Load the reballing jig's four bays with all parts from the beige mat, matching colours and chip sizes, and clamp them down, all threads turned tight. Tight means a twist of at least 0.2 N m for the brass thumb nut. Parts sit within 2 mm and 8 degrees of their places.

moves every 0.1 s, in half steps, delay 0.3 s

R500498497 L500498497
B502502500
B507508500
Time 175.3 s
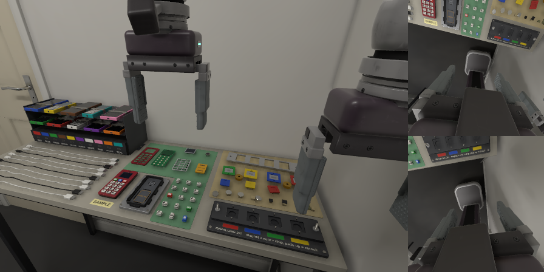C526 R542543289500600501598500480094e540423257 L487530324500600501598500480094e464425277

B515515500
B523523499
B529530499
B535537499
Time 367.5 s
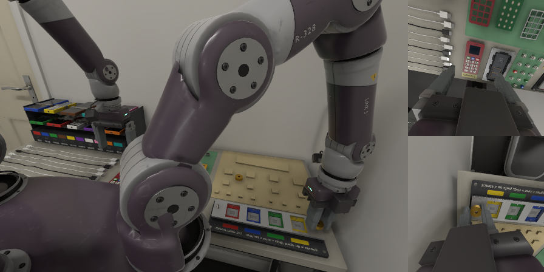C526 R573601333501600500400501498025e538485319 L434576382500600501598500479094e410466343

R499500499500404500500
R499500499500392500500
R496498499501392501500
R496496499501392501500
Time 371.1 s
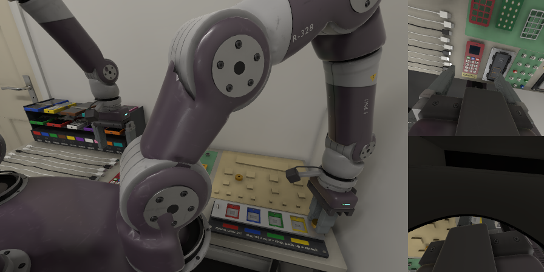C526 R573601333501600501493501400025e537486319 L434576382500600501598500479094e410466343

R497498500500608500500
R497498500500608500500
R497498500500606500500
R497498500500586500500
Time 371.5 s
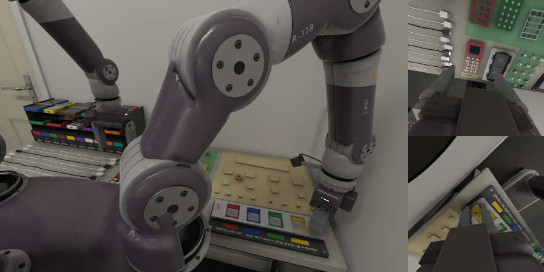C526 R573601333501600500424501435025e537486319 L434576382500600501598500479094e410466343

R497498500500560500510
R497498500500514500507
R497498500500466500500
R499498499500426500500
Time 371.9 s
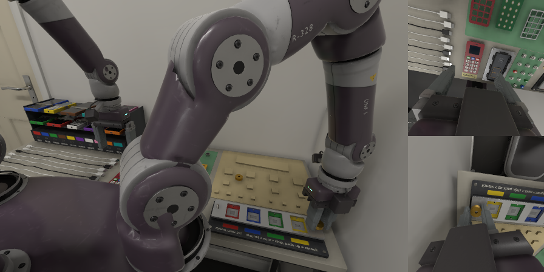C526 R573602333501600500400501497025e537486319 L434576382500600501598500479094e410466343

R499498499500404500500
R499498499500394500500
R499498499500392500500e507496501 Le500502500
R499498499500392500500
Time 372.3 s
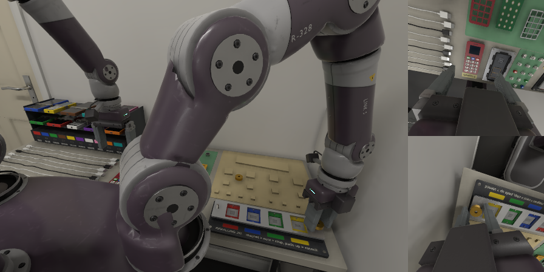C526 R573602333501600500405501468034e537486319 L434576382500600501598500479094e410466343

R497498500501392501500
R497496500501392501500
R497496497501392499500
R499498499501392499500
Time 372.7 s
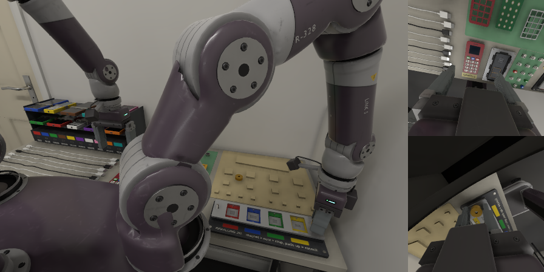C526 R573602333500600500465500406032e538485319 L434576382500600501598500479094e410466343

R499498499500392500500
R499498499500390500500
R497498500500392500500
R497498500501392499500
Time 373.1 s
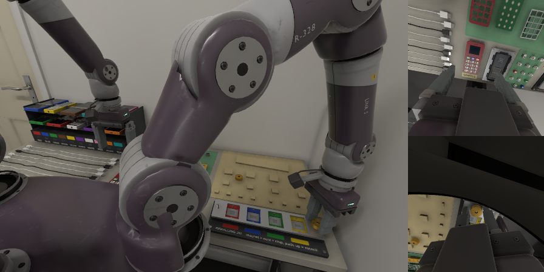C526 R573601333500600501533500406032e538485319 L434576382500600501598500479094e409466343

R499498499501392499500
R499498499500392500500
R499498499500394500500
R499498499501412499500
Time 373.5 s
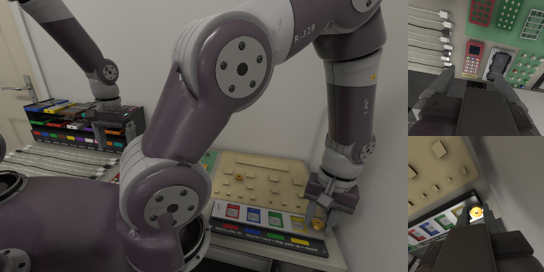C526 R573602333501600501594500466032e538485319 L434576382500600501598500479094e409466343

R499496499501440499482
R496496499500488500500
R497498500500534500500
R497498500500574500500
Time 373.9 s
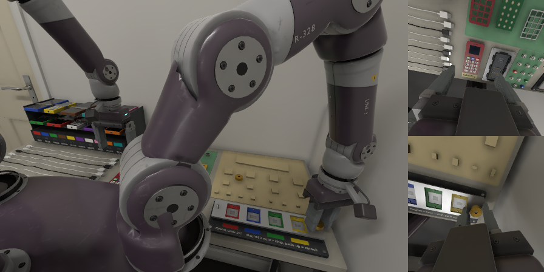C526 R573602333500600501597499524032e538486319 L434576382500600501598500479094e410466343

R497498500500598500500
R497498500499606501500
R497498500499608501500
R497498500499608501500
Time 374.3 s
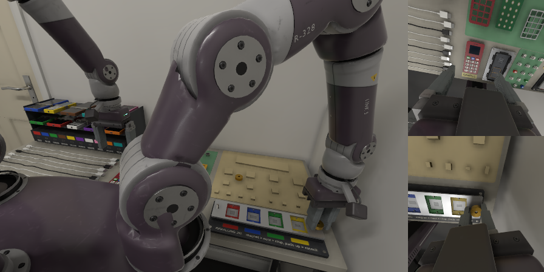C526 R573602333501600501600499493024e538485319 L434576382500600501598500479094e409466343

R497498500500608500500
R497498500500610500500
R497498500500610500500
R497498500500608500500
